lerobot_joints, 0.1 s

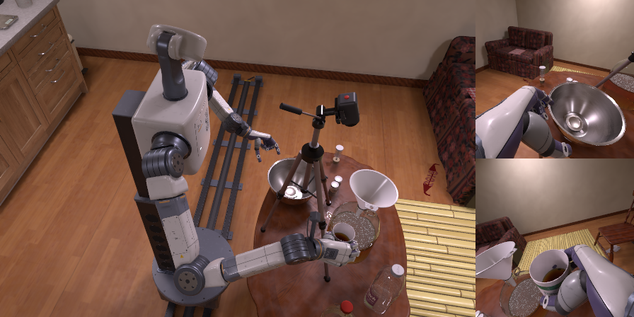R joints 24 39 -8 102 58 -59 50, 629 -247 382, 23 75 -62, 96 -29 0, 55, tips 15 10 124, 21 78 125, 4 81 125, -12 81 122, -28 76 109. L joints -43 52 -13 129 -35 -34 130, 346 256 175, 44 -53 -73, -81 -58 -7, 55, tips 15 1 124, 15 -94 125, 6 -44 74, -10 -40 66, -21 -39 59. Torso joints 842. Base. Camera 423 -897 1424, -13 66 -74, 98 18 0
{"right_j1.pos": 24.1, "right_j2.pos": 38.6, "right_j3.pos": -8.2, "right_j4.pos": 101.8, "right_j5.pos": 58.1, "right_j6.pos": -58.7, "right_j7.pos": 50.3, "right_grip.pos": 57, "right_thumb_x.pos": 15.4, "right_thumb_y.pos": 10.1, "right_thumb_z.pos": 124.4, "right_index_x.pos": 21.0, "right_index_y.pos": 78.0, "right_index_z.pos": 125.2, "right_middle_x.pos": 4.1, "right_middle_y.pos": 81.4, "right_middle_z.pos": 125.3, "right_ring_x.pos": -12.3, "right_ring_y.pos": 80.6, "right_ring_z.pos": 121.9, "right_little_x.pos": -27.8, "right_little_y.pos": 76.2, "right_little_z.pos": 109.4, "left_j1.pos": -43.4, "left_j2.pos": 51.8, "left_j3.pos": -12.7, "left_j4.pos": 129.1, "left_j5.pos": -34.7, "left_j6.pos": -33.5, "left_j7.pos": 130.0, "left_grip.pos": 57, "left_thumb_x.pos": 14.6, "left_thumb_y.pos": 0.8, "left_thumb_z.pos": 124.4, "left_index_x.pos": 14.5, "left_index_y.pos": -94.2, "left_index_z.pos": 125.3, "left_middle_x.pos": 6.4, "left_middle_y.pos": -43.8, "left_middle_z.pos": 74.2, "left_ring_x.pos": -9.8, "left_ring_y.pos": -40.5, "left_ring_z.pos": 65.9, "left_little_x.pos": -21.2, "left_little_y.pos": -39.0, "left_little_z.pos": 59.4, "t1.pos": 842.3, "forward.pos": 0.0, "left.pos": 0.0, "turn_left.pos": 0.0}

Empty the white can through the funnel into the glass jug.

{"right_j1.pos": 24.4, "right_j2.pos": 38.6, "right_j3.pos": -8.3, "right_j4.pos": 101.8, "right_j5.pos": 58.0, "right_j6.pos": -58.9, "right_j7.pos": 50.5, "right_grip.pos": 41, "right_thumb_x.pos": 17.7, "right_thumb_y.pos": 51.1, "right_thumb_z.pos": 114.4, "right_index_x.pos": 20.1, "right_index_y.pos": 55.7, "right_index_z.pos": 120.3, "right_middle_x.pos": 3.8, "right_middle_y.pos": 70.5, "right_middle_z.pos": 123.0, "right_ring_x.pos": -11.4, "right_ring_y.pos": 74.1, "right_ring_z.pos": 121.1, "right_little_x.pos": -27.7, "right_little_y.pos": 76.0, "right_little_z.pos": 109.4, "left_j1.pos": -53.2, "left_j2.pos": 42.3, "left_j3.pos": -5.5, "left_j4.pos": 125.4, "left_j5.pos": -46.3, "left_j6.pos": -23.3, "left_j7.pos": 137.9, "left_grip.pos": 57, "left_thumb_x.pos": 14.6, "left_thumb_y.pos": 0.8, "left_thumb_z.pos": 124.4, "left_index_x.pos": 14.5, "left_index_y.pos": -94.0, "left_index_z.pos": 125.4, "left_middle_x.pos": 6.4, "left_middle_y.pos": -43.8, "left_middle_z.pos": 74.3, "left_ring_x.pos": -9.8, "left_ring_y.pos": -40.5, "left_ring_z.pos": 66.0, "left_little_x.pos": -20.9, "left_little_y.pos": -39.0, "left_little_z.pos": 59.4, "t1.pos": 841.3, "forward.pos": -0.1, "left.pos": 0.1, "turn_left.pos": 0.0}
